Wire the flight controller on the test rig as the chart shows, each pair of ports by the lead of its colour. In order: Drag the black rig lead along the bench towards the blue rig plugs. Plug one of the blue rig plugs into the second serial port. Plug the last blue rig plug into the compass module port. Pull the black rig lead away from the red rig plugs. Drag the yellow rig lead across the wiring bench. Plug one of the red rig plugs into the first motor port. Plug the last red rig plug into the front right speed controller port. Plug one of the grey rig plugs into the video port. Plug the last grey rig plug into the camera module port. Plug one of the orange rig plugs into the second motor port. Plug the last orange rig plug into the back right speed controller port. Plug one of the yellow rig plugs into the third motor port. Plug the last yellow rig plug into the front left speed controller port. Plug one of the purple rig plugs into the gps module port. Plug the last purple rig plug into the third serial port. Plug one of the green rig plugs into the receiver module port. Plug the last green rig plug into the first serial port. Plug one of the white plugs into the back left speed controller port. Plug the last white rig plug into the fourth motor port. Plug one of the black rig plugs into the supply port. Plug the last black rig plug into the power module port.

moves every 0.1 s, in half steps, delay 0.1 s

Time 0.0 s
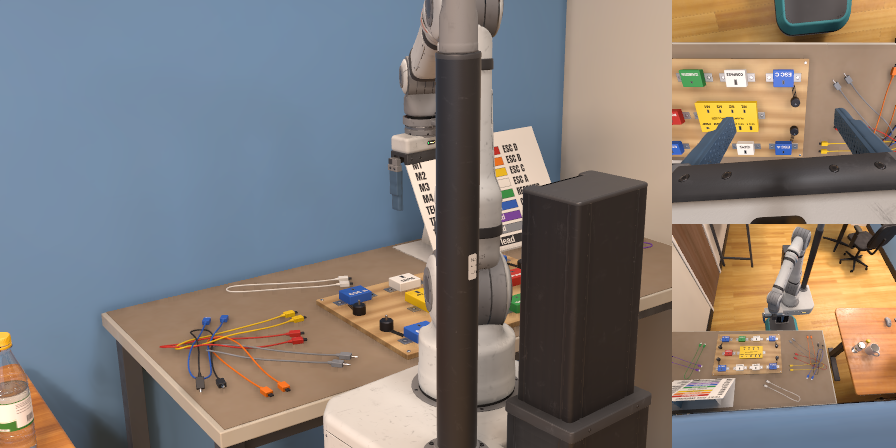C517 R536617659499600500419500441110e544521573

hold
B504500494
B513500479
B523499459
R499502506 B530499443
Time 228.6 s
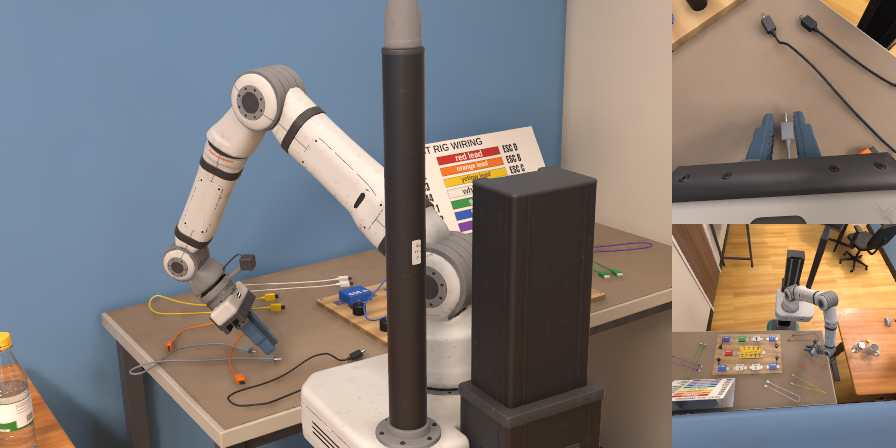C517 R466682644561579493489500401021e471558620

R548514492506500548500
R544516493505500545500
R527524494503500529500
R506530499
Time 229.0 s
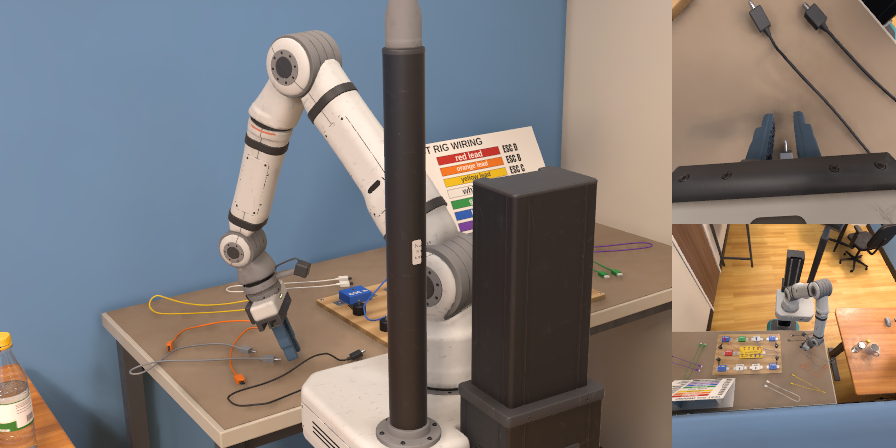C517 R475685643532595497489500401021e486545619

R484526501500498502500
R469516503
R455516505
R440516506
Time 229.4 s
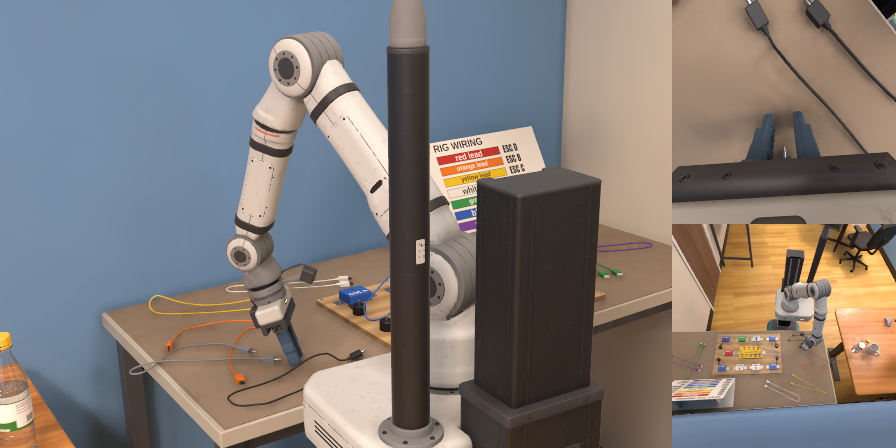C517 R475687642533594496490500401021e486546620

R438516508
R438516510
R438516508
R442514509
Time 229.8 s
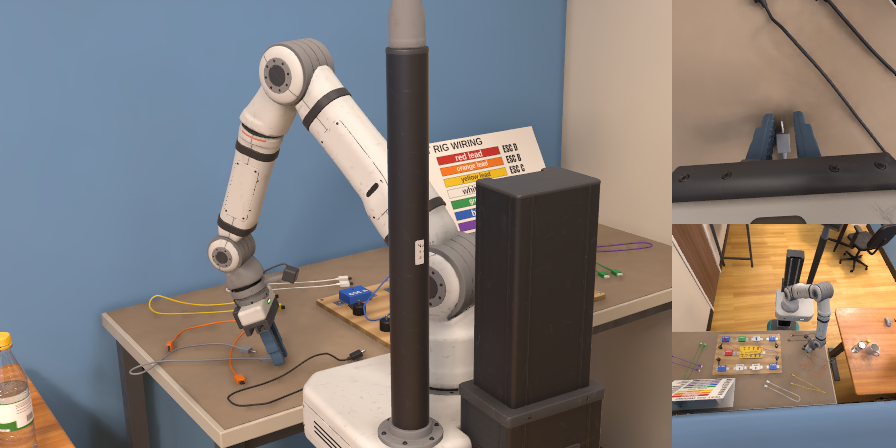C517 R467687643534594496490500400021e482548619

R461504506
R473494504501502506500
R488488502500502488500
R492484501497502467500
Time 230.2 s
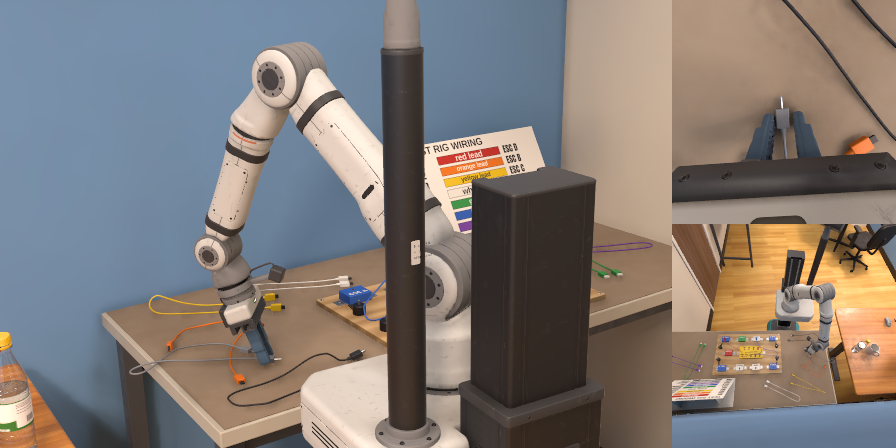C517 R462686644533594496489500401021e481549619

R488488502497500455500
R488490502496500453500
R489486502496500453500
R488484502496500453500
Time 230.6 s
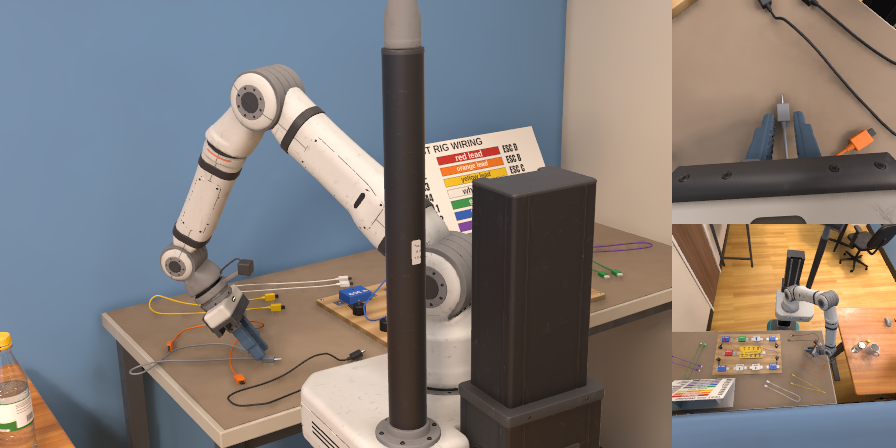C517 R460684644560580494489500401021e471558619

R486486502496500453500
R486486500497500457500
R492490501499500471500
R498496500
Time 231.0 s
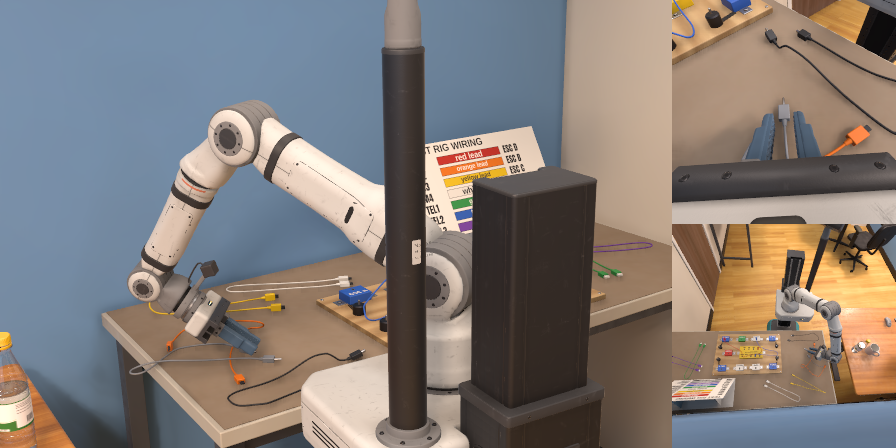C517 R457681645582557492490500401021e461573621

hold
hold
hold
hold
R500502500
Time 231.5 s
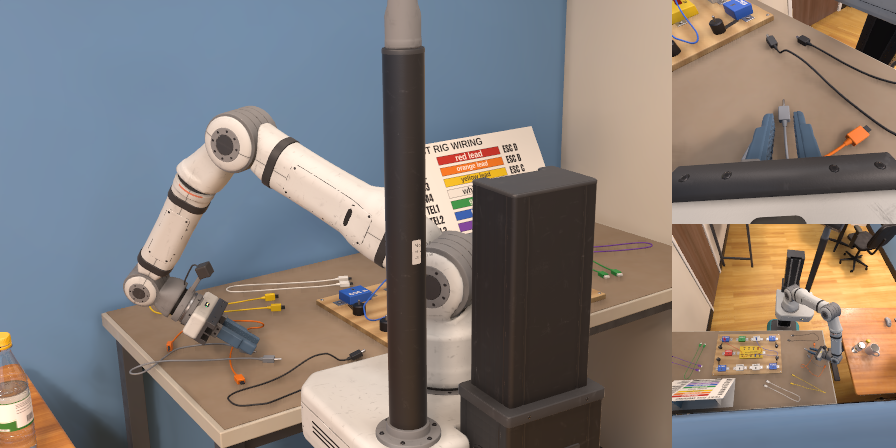C517 R457681645583555492490501401021e459575621

hold
hold
hold
R521504497501500518500
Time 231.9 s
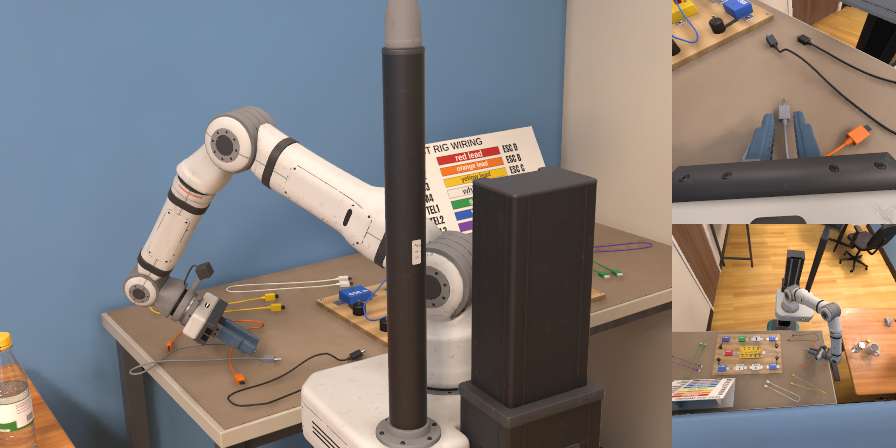C517 R457681645583555492490500401021e459575621

R539508496502500537500
R550506494504500547500
R547506496504500547500
R543506495504500547500
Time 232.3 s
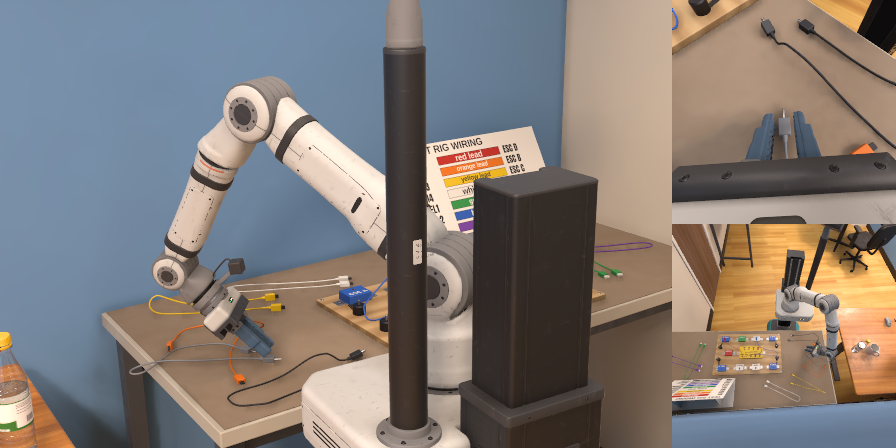C517 R464682644567574493490500401021e467563620

R543504495504500547500
R543504495504500547500
R539506496503500543500
R525518498501500529500
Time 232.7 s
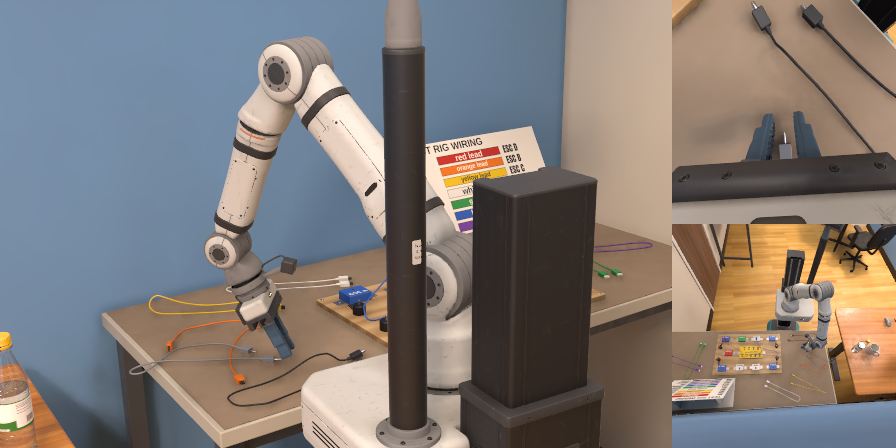C517 R473683643539592496489500401021e483547619

R506528499
R484526501
R469512503
R461508504
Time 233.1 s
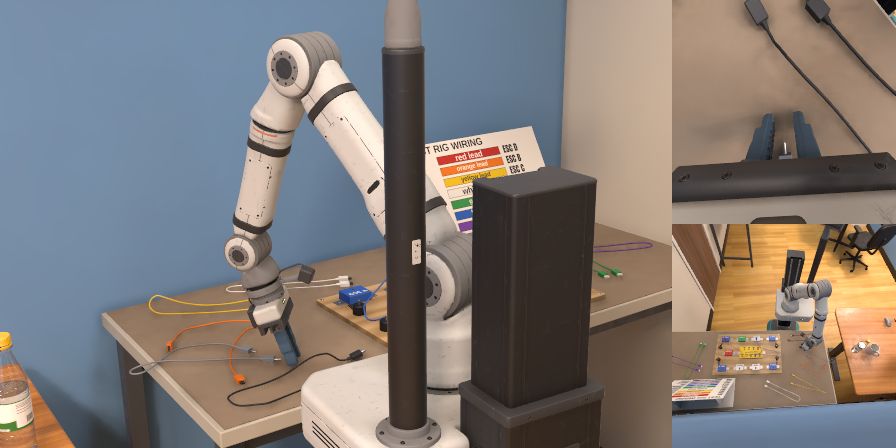C517 R474687643532595496489500401021e486546620

R453508504
R450508506
R448508506
R450508506
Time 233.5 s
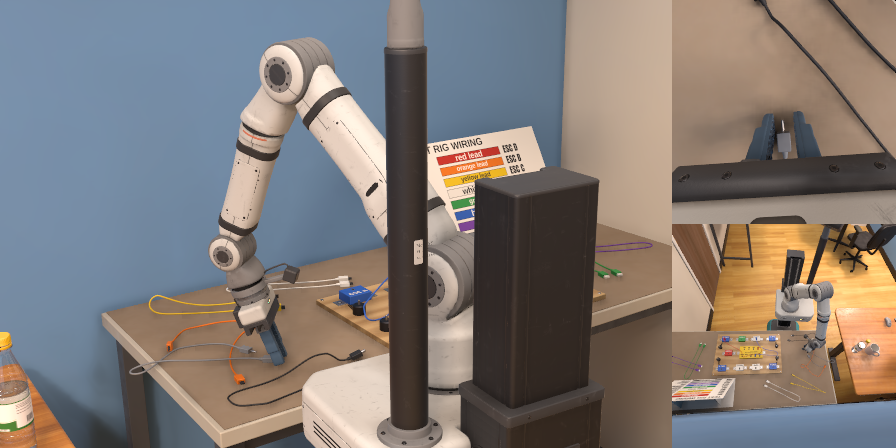C517 R467687643533594496489500401020e483548619

R452506506
R469496505
R488486502500500502500
R498480500498500486500
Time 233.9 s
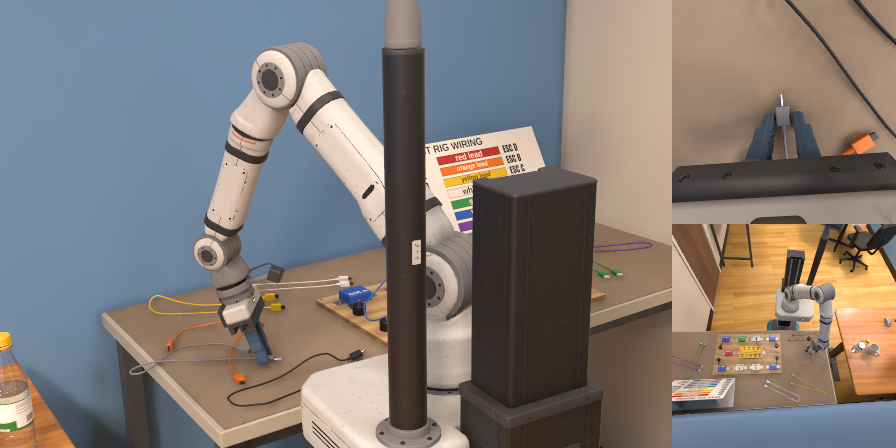C517 R461686644532595496489500401021e480550619

R496482501498502465500
R488488502495502455500
R488488502496500453500
R490486500496500453500
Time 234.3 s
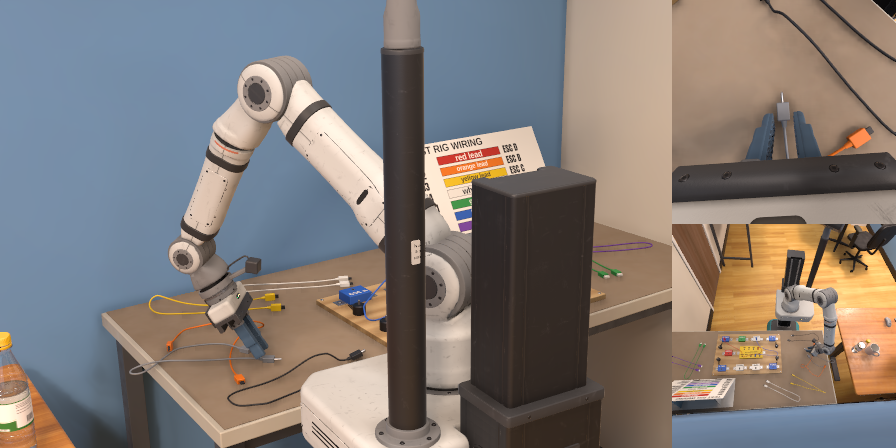C517 R459683645553584493489499401021e474555619

R488486500496500453500
R486486502496500453500
R488486502495500455500
R492492501497500471500
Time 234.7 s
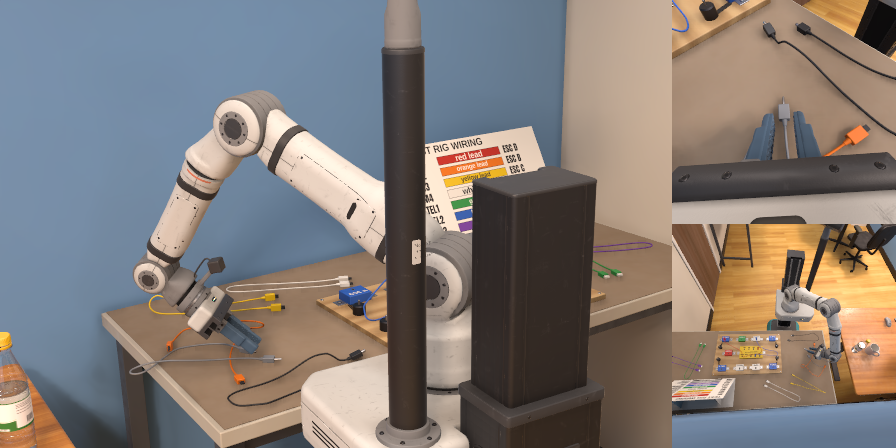C517 R457680645578562491489500401021e463569620

hold
R502498500
hold
R500498500500500500503
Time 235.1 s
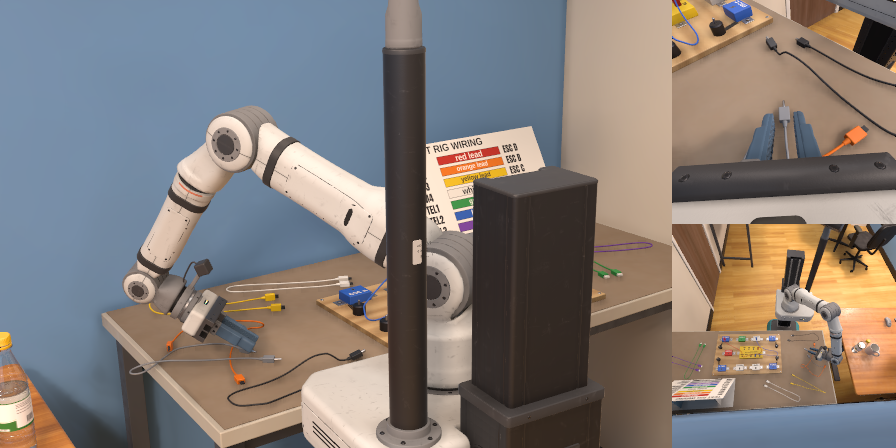C517 R456680645583555490489500401021e459575621

R500494500500502500500
R500490500502502500500
R498492500502502500500
hold
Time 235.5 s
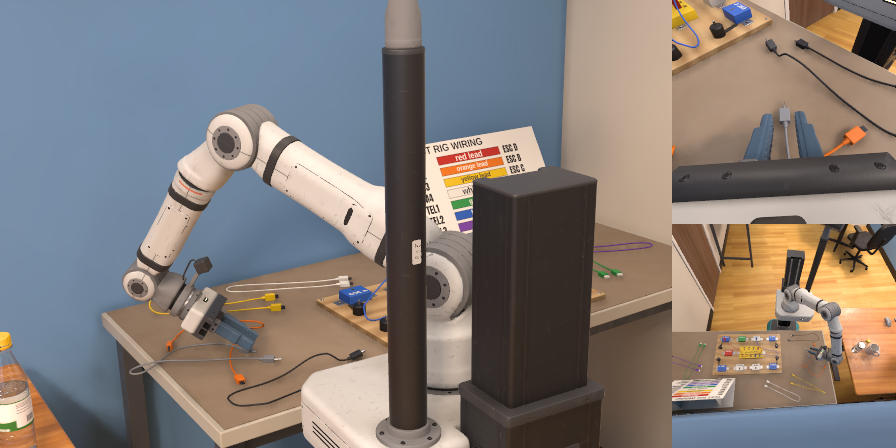C517 R456678645583555490488500401024e460574621

hold
hold
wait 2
R514512498500498500500
R529524497
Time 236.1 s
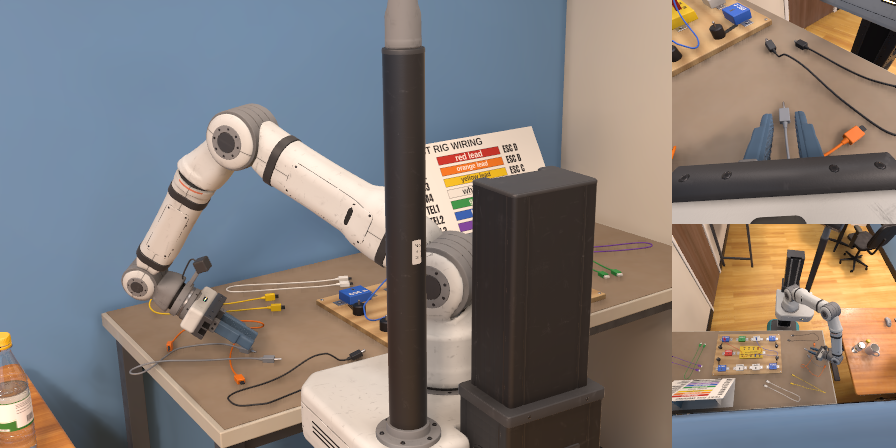C517 R456678645583555490488500401024e460574621

R533530497498498500500
R527530498
R516526499
R510518500
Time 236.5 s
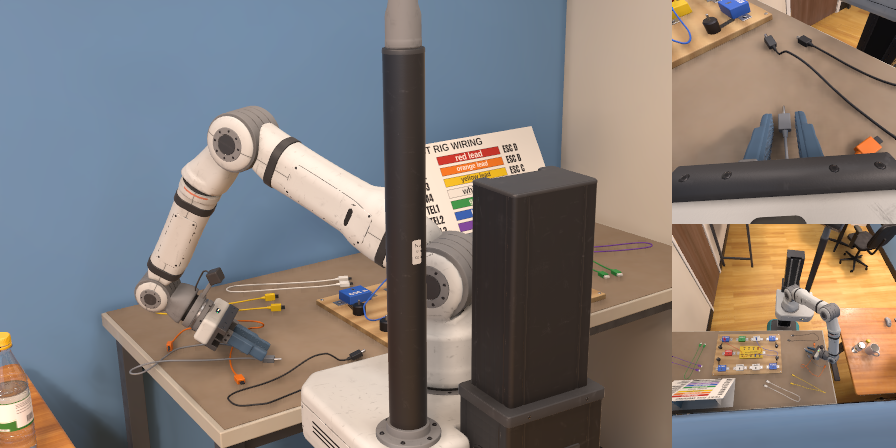C517 R462684644583554490489499401024e460575622

hold
R500502500
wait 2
R500502498500500500476
hold
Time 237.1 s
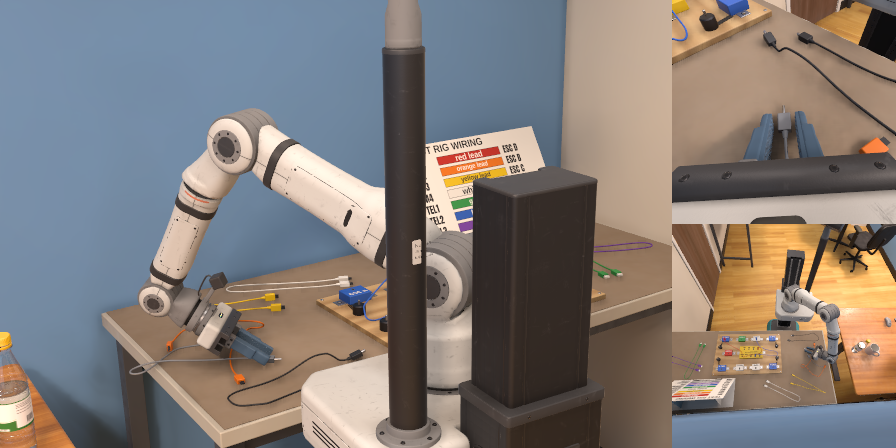C517 R463686644583554490489500401024e460576623

hold
hold
hold
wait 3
R504470503
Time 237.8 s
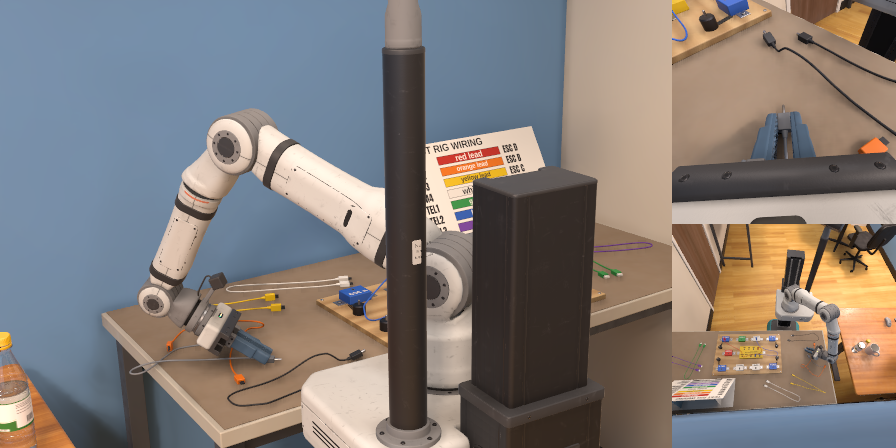C517 R463686644584554490489500401014e460577623

R507438505495502503500
R515410510485506508500
R525400518474508512500
R542400531467510517500
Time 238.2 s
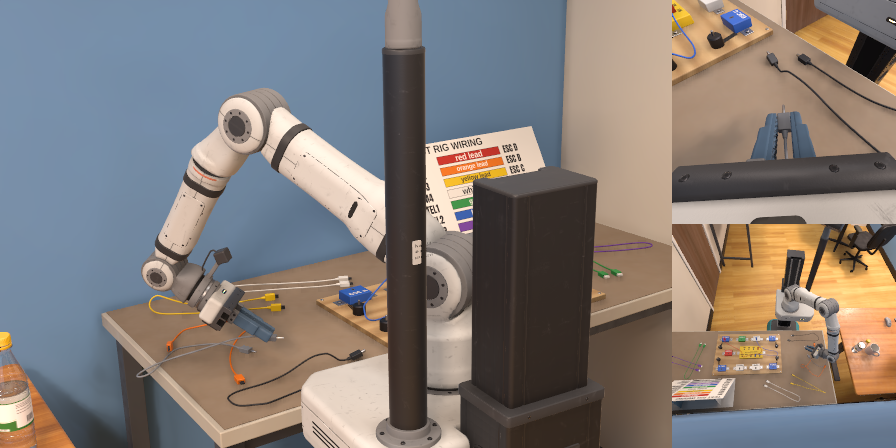C517 R465673646581556485487492401014e465568623

R556406542464510523500
R569422552463510526500
R576440559463510530500
R583458564466510535500
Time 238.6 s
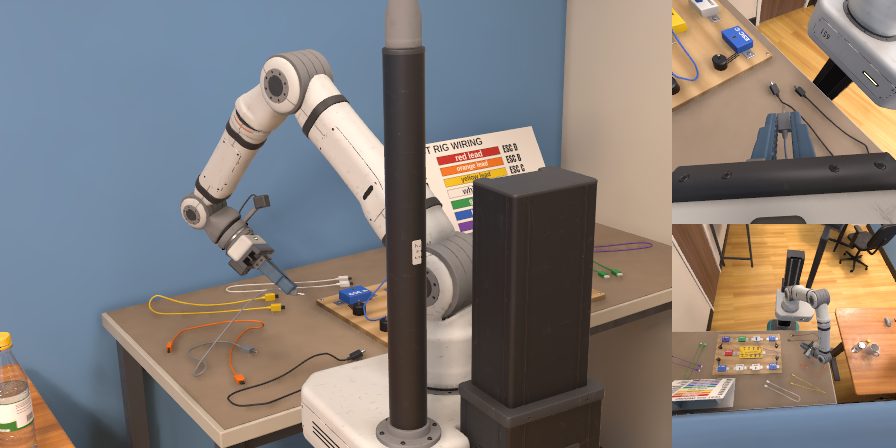C517 R476655655568563464484465408014e482553628

R586472569467508539500
R590482569473506544500
R590490571476504549500
R590494571481504552500
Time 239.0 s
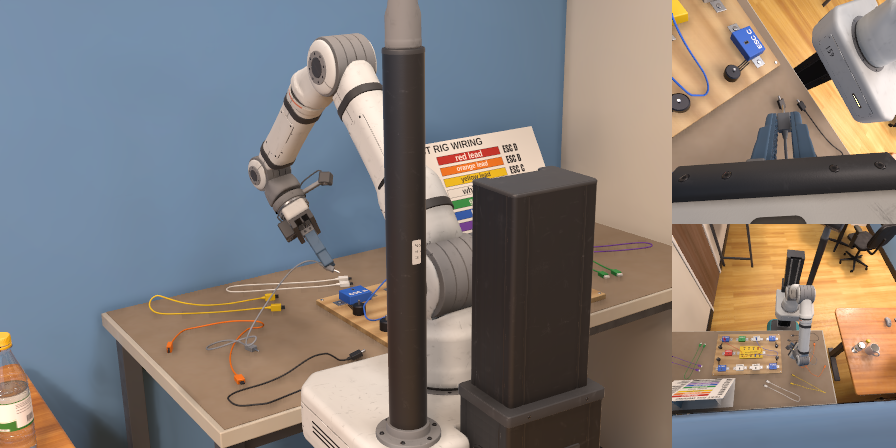C517 R494649669545571446493442419014e501548637

R590496571485502554500
R592498570491502555500
R592500572497500556500
R592502572503500555500
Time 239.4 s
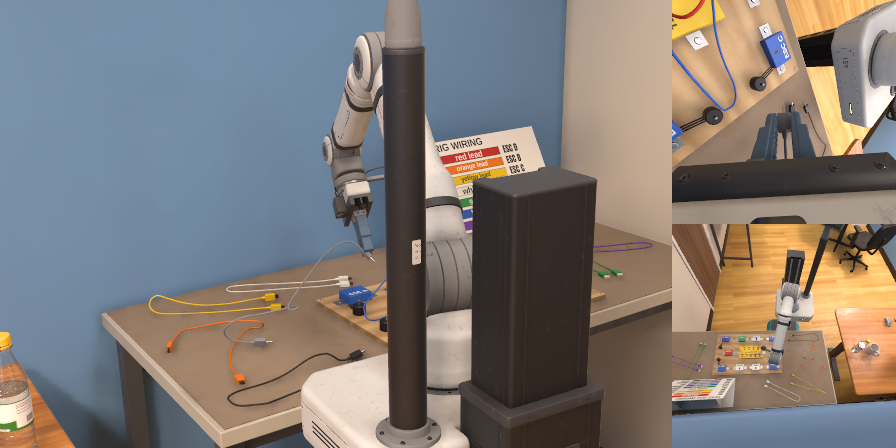C517 R513649684514577438515437424014e520548645

R591502574509498554500
R591504574514498551500
R593504574519496548500
R593510574523496544500
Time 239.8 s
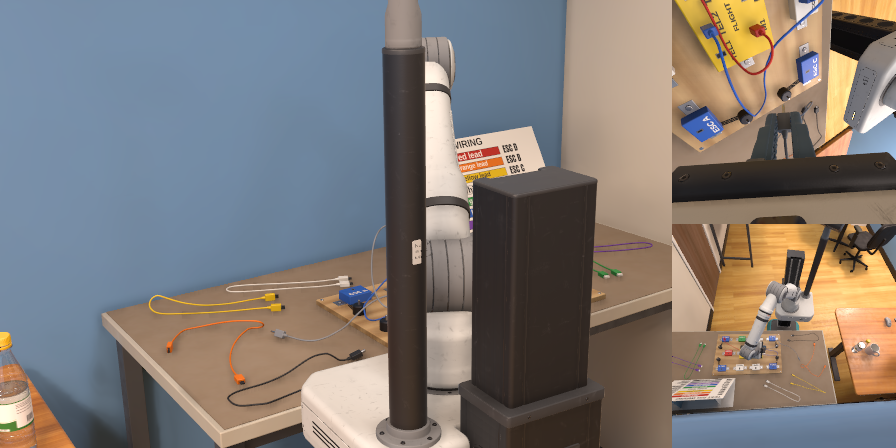C517 R533649699484581444538453420014e537552651

R593516574528496539500
R592532572531496535500
R584546566530496529500
R563564551527498523500
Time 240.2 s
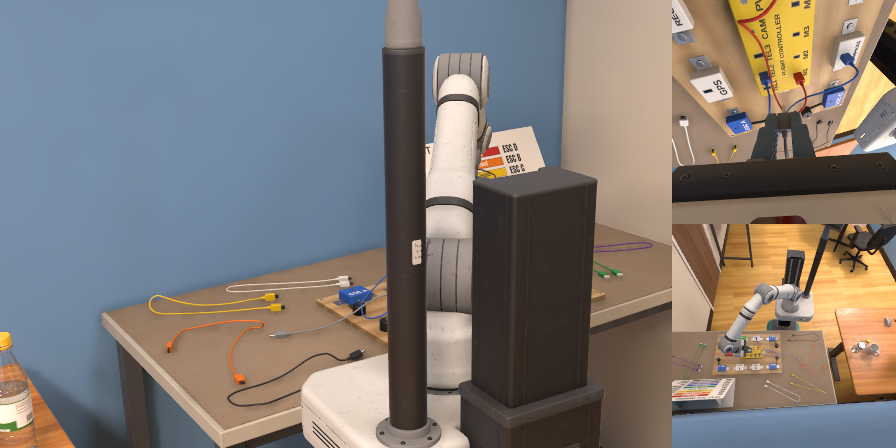C517 R552654715463584460550482415014e553560656

R539574535523498518500
R517572517516498511500
R509562508
R502536502504500501500
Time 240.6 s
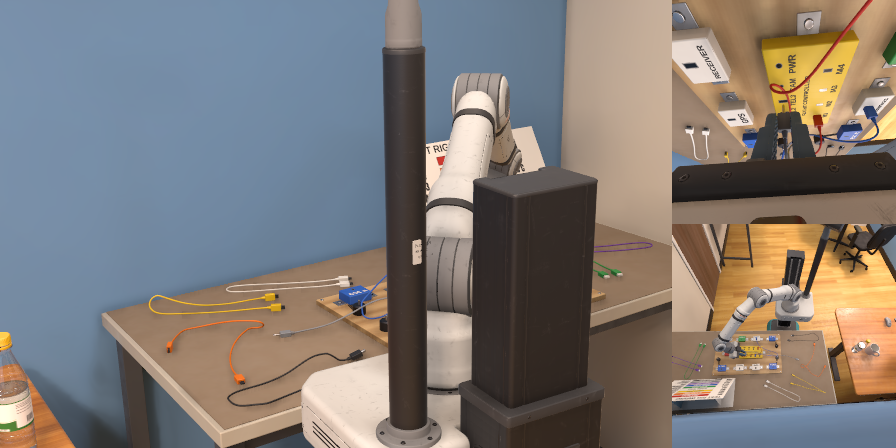C517 R560668721454584471552499415014e563570661

R500514500
hold
hold
R491502507498500502500
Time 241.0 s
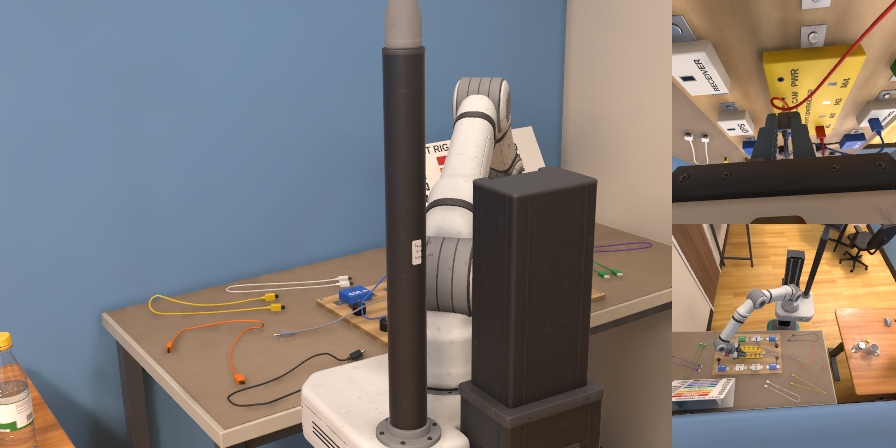C517 R560671721454584472552500414014e563572662

R482504513
R484510512498500500500
R495512503
R505510493
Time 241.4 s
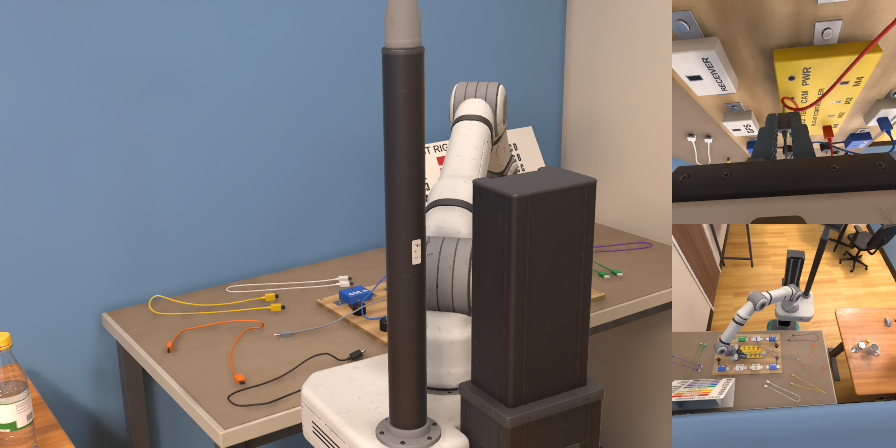C517 R558673723454584471552499415014e562574663

R512504486
R515498482
R515498482
R515498482
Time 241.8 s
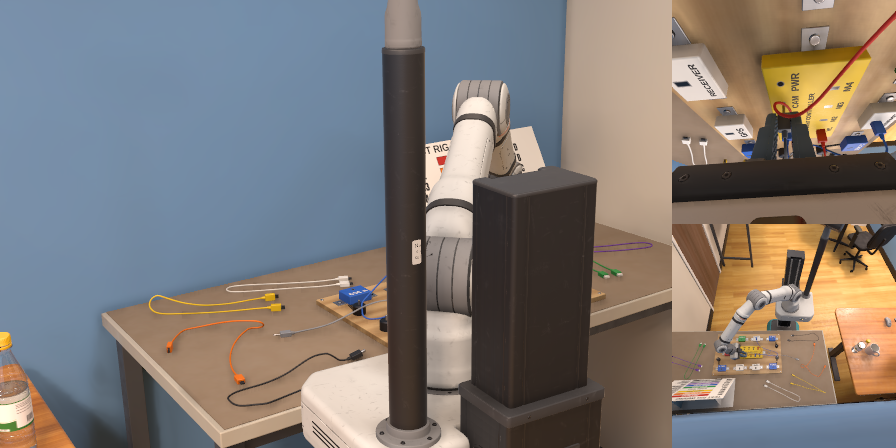C517 R560674720454584471552500414014e563573662

R515500484
R510500489
R502500498
R490498513
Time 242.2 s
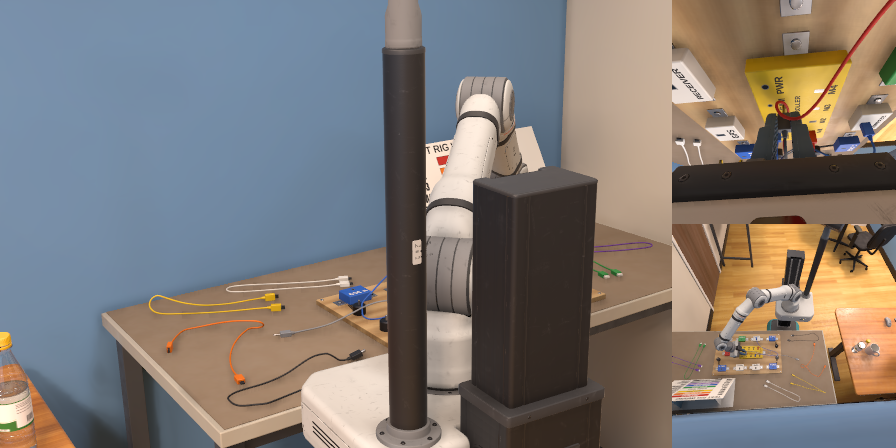C517 R562674718454584471552499414014e565571661

R482498521
R485500516
R495500507
hold
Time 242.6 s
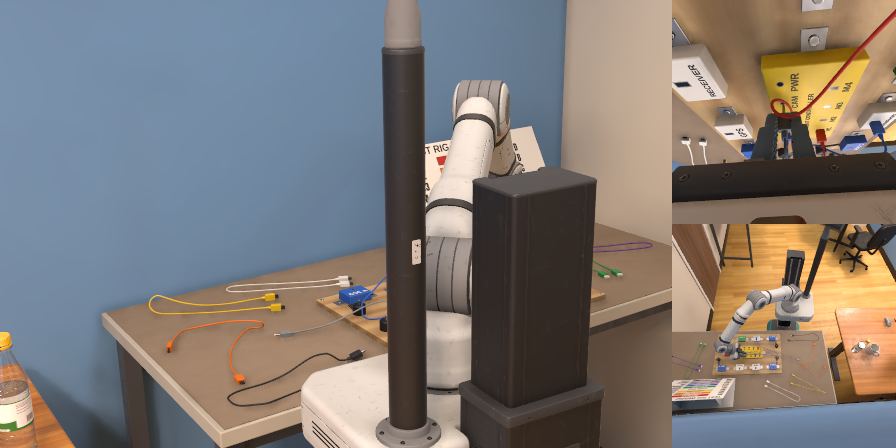C517 R560674721454584471552499415014e563573662

hold
R510500491
R519500485
R526500480
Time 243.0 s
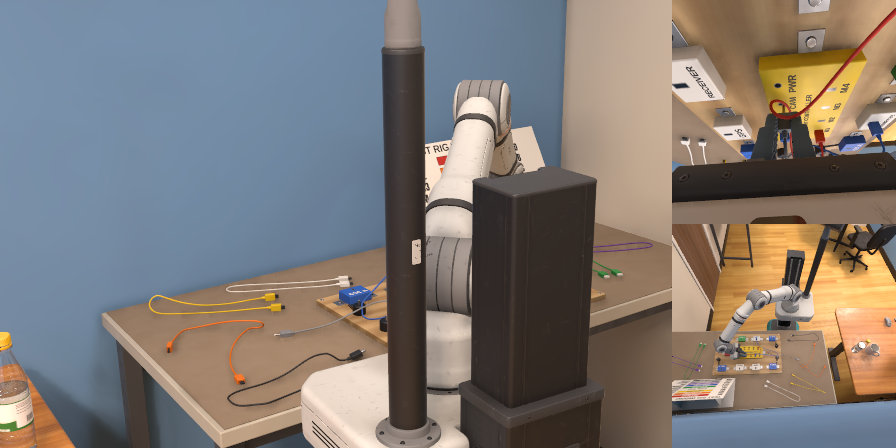C517 R561674720454584471552499414014e564573662

R524500480
R524500480
R523500481
R516498490
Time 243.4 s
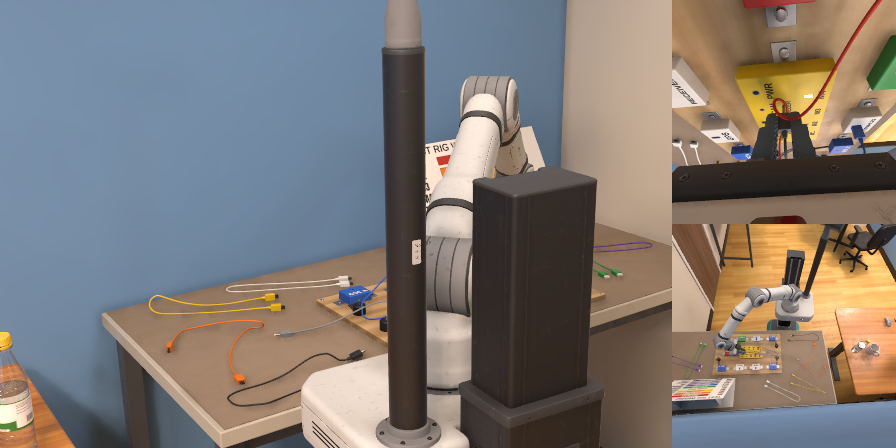C517 R566674716454584471552499414014e566571660

R502498498
R482500513
R468500525
R463500530
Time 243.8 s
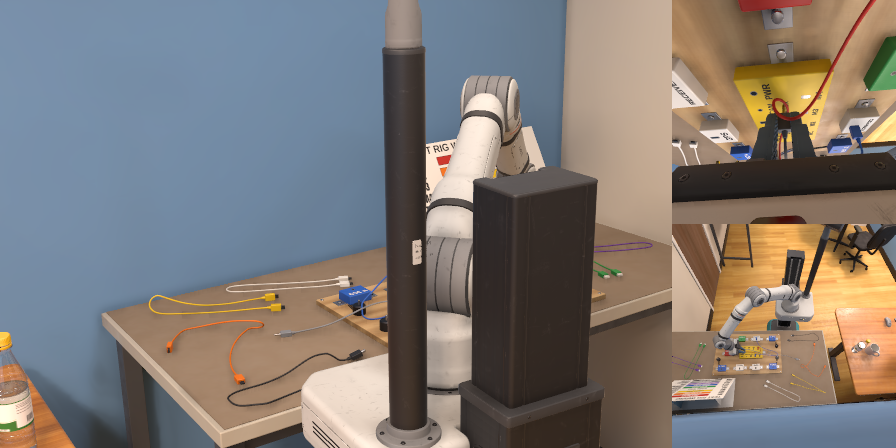C517 R565674716454584471552499415014e567571660

R470498525
R482498513
hold
R500500500500502502500
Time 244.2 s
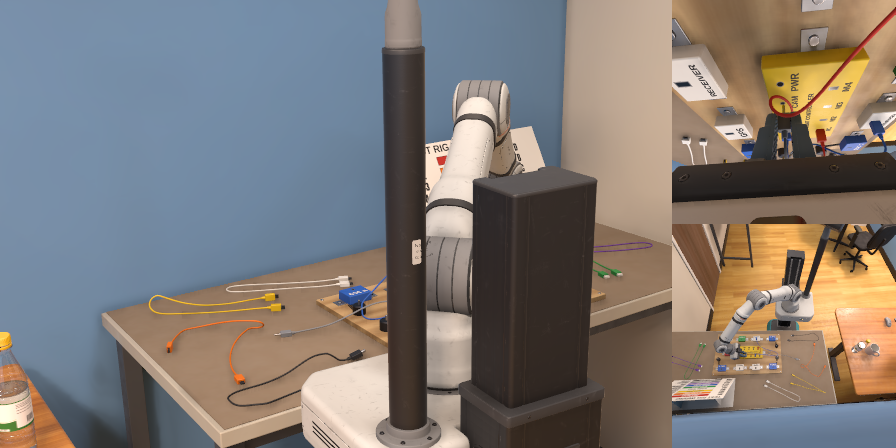C517 R560674721454584471552499415014e563573662

hold
R500500500500500500500
hold
R500502500
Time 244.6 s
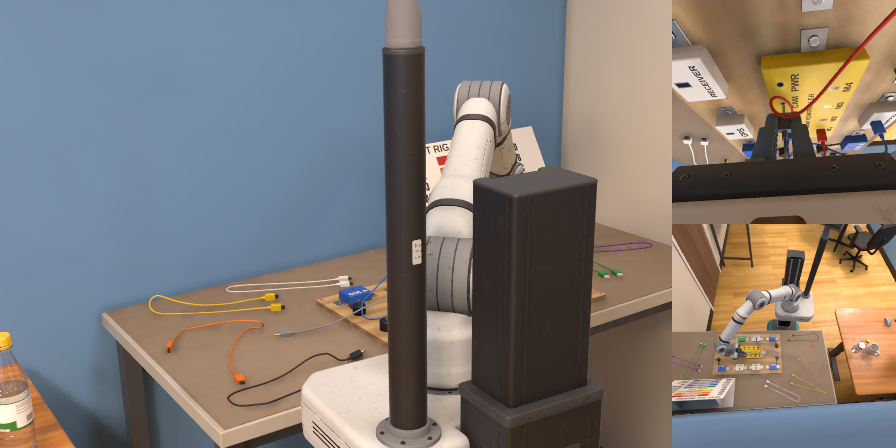C517 R560674721453584471551500414014e564573662

R502504500
R502508500
R500510500500500498500
R500512498
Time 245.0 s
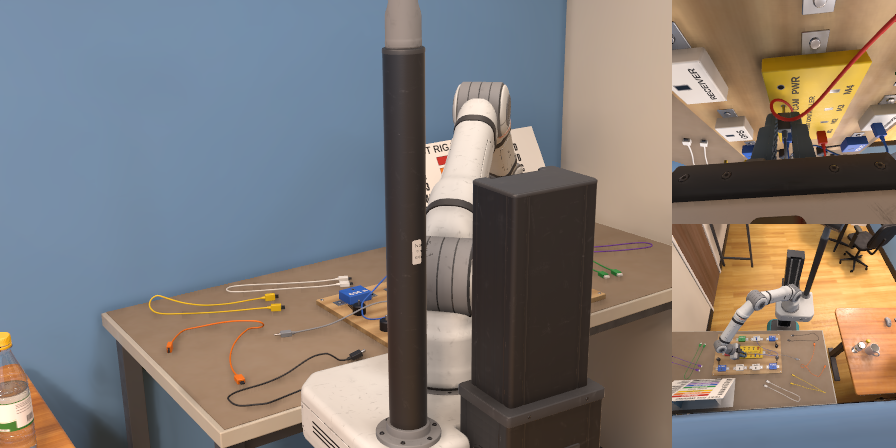C517 R560675721453584471552500414014e564574663

R500514498
hold
hold
hold
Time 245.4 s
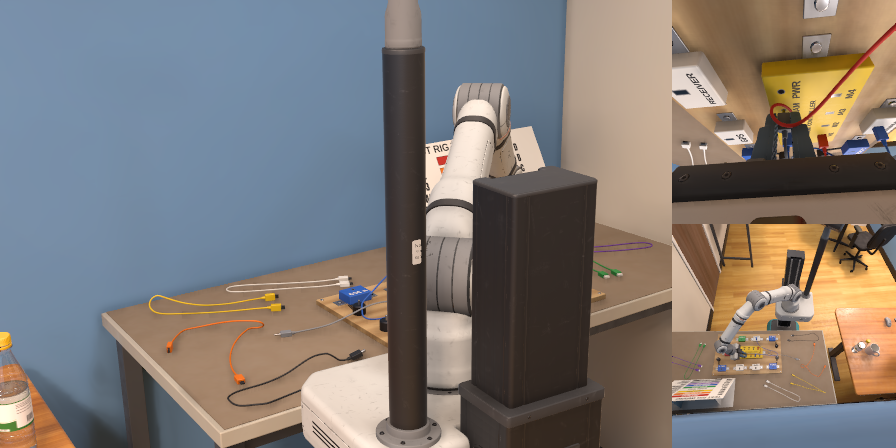C517 R560676721454584472551500414014e564574663

R500510498500498500500
R500516498
R500524498
R500528498
R500528498
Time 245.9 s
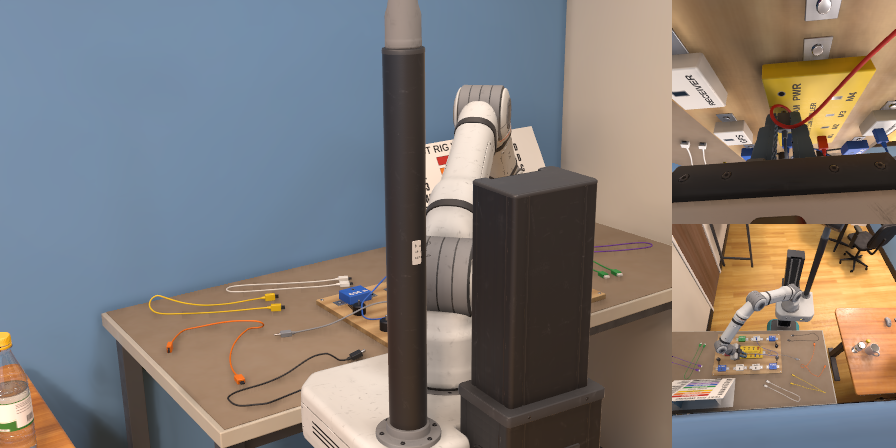C517 R560677721453583471552500415014e564575664

R500522498
R500510498
R500502498
R500500498
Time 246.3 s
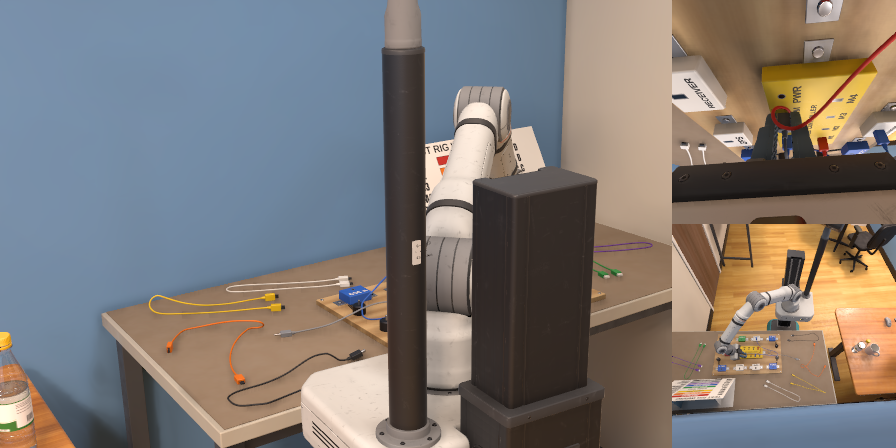C517 R560677721453583471552500415014e564576664

hold
hold
R500500498500500500510
hold
hold
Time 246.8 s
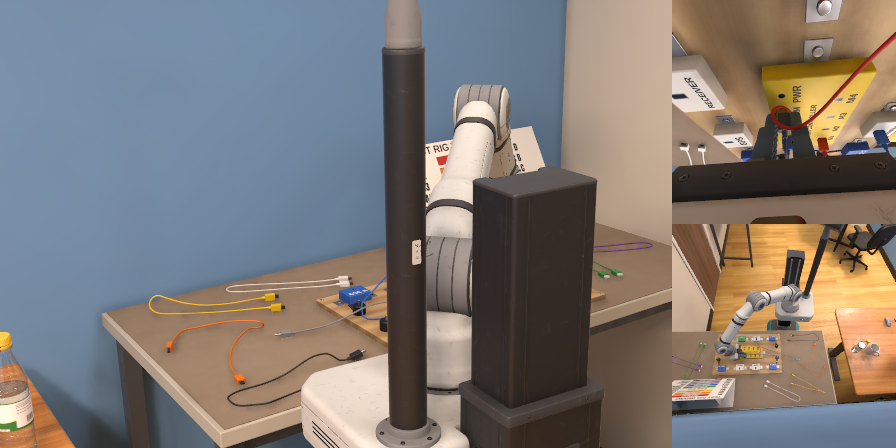C517 R560677721454584472552500415014e564575663

hold
hold
hold
hold
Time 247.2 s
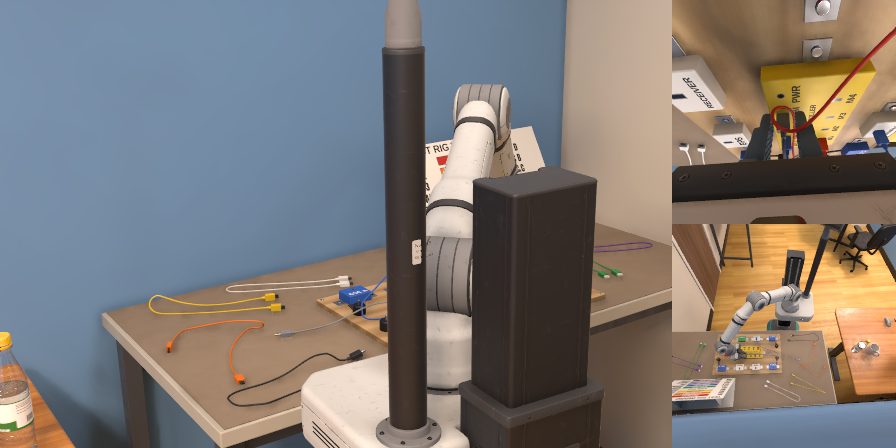C517 R560677721454584472552500415024e564575663

R504468503498502500500
R507436505494508499500
R502410502486524500500
R491404494478540498500
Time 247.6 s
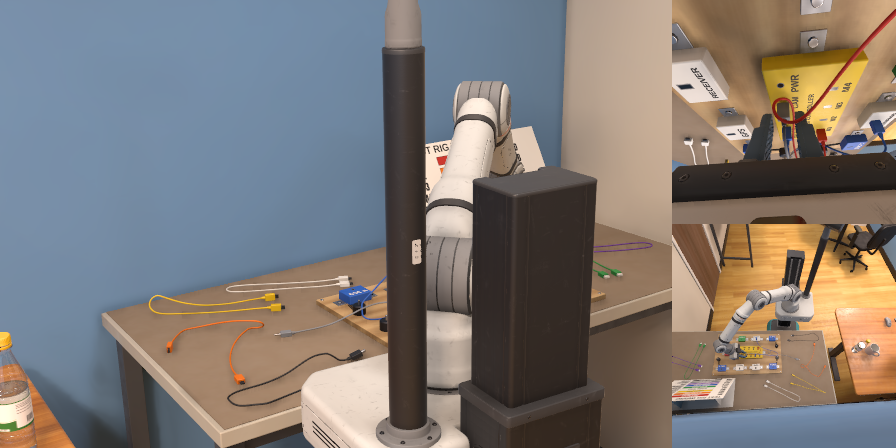C517 R561671721453584471550498413024e564573662

R470414483470548497500
R450430472466550497500
R437454465464552498500
R431470462464552498500
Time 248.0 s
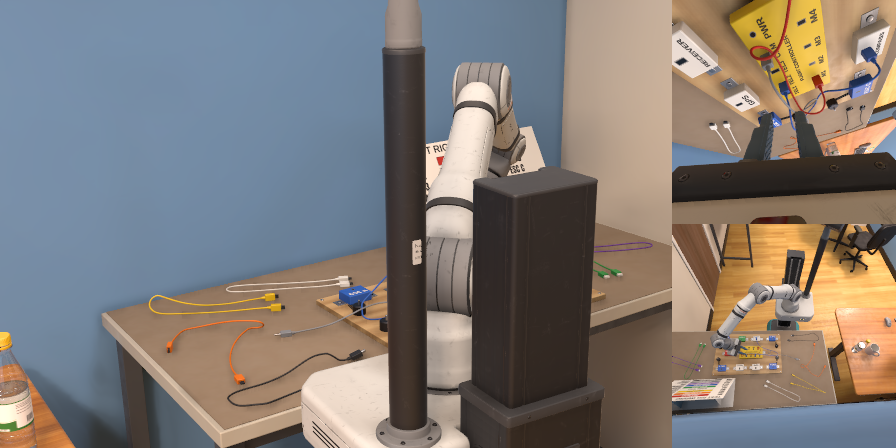C517 R555654718446579471521480404024e562563656

R433482461462550496500
R435488463460548496500
R437492465458548495500
R439496466458548495500
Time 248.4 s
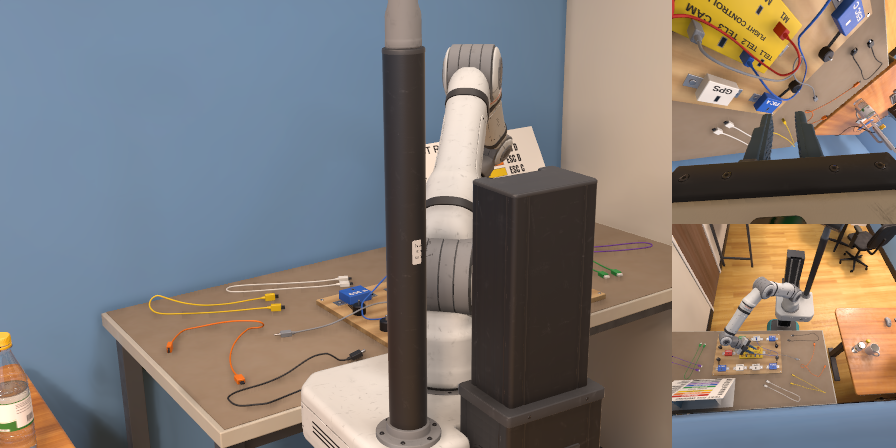C517 R541649711437573472486454412024e557555651

R439498466459546493500
R441498466457544493500
R443498466456544495500
R443500466456544495500
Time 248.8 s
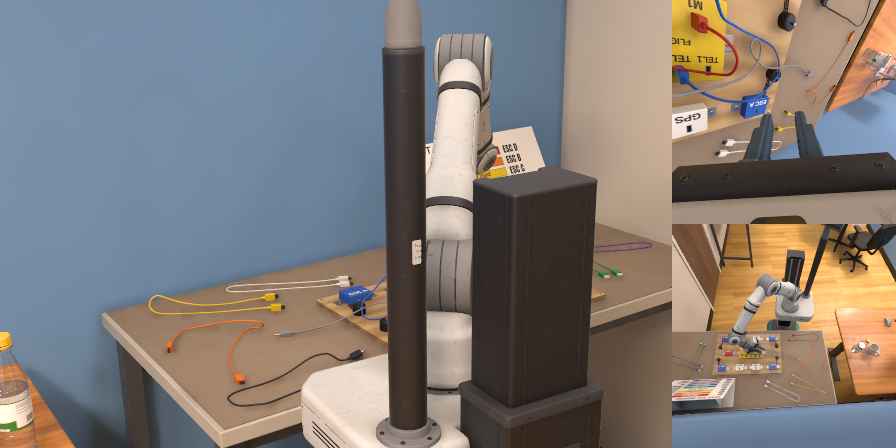C517 R528649704431567473458433439024e553550648

R442500468455544493500
R444500469455542493500
R444500469455542493500
R445500467453542492500
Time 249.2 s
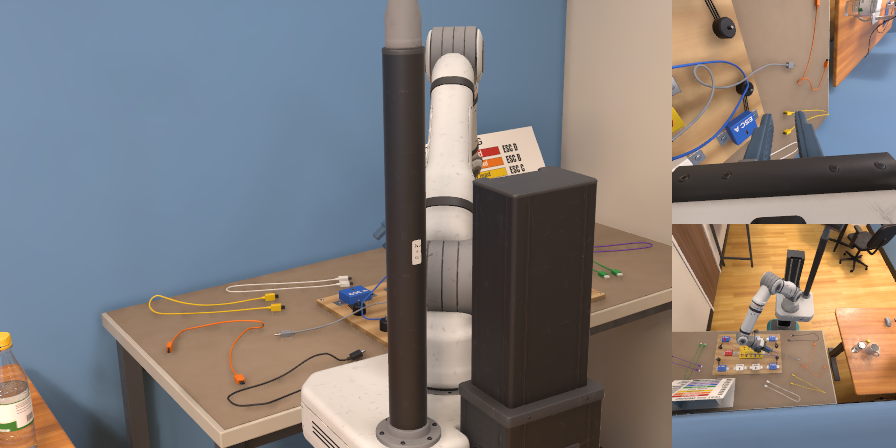C517 R516649697426562475441422480024e549547645

R444502469453540492500
R444504469453540492500
R442506468451540490500
R443508466451540490500
